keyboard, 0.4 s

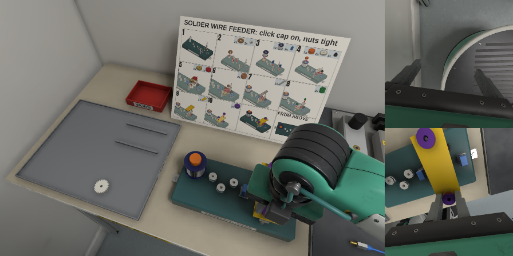R 137 462 135, 0 100 0, 89 0 -45, 25. L -438 1002 20, 4 99 15, 91 2 -41, 110. Camera 1434, -3 80 60, 100 3 0

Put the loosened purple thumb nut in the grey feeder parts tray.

R> q39 x25
